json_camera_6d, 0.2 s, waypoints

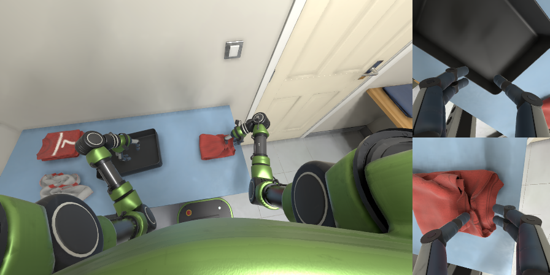R 154 29 929, -24 48 84, 96 -1 28, 40, tips 0 -29 145, 12 28 146, -12 28 146. L -385 78 785, 0 46 89, 67 -66 34, 45, tips 0 31 146, 12 -30 147, -12 -30 147. Base. Head -8 62. Camera 1703, 0 -47 -88
{"right": {"position": [0.154, 0.029, 0.929], "rotation": [-0.143, -0.876, 0.461, 0.960, -0.009, 0.281], "gripper": 0.040, "thumb": [0.000, -0.029, 0.145], "index": [0.012, 0.028, 0.146], "middle": [-0.012, 0.028, 0.146]}, "left": {"position": [-0.385, 0.078, 0.785], "rotation": [-0.747, -0.588, 0.311, 0.665, -0.663, 0.343], "gripper": 0.045, "thumb": [0.000, 0.031, 0.146], "index": [0.012, -0.030, 0.147], "middle": [-0.012, -0.030, 0.147]}, "base": [0.000, 0.000, 0.000], "head": [-0.141, 1.083]}

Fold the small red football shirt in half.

{"right": {"position": [0.162, 0.028, 0.929], "rotation": [-0.143, -0.875, 0.462, 0.973, -0.039, 0.228], "gripper": 0.040, "thumb": [0.000, -0.029, 0.145], "index": [0.012, 0.028, 0.146], "middle": [-0.012, 0.028, 0.146]}, "left": {"position": [-0.385, 0.078, 0.785], "rotation": [-0.747, -0.588, 0.312, 0.665, -0.663, 0.343], "gripper": 0.045, "thumb": [0.000, 0.031, 0.146], "index": [0.012, -0.031, 0.146], "middle": [-0.012, -0.030, 0.147]}, "base": [0.000, 0.000, 0.000], "head": [-0.142, 1.082]}
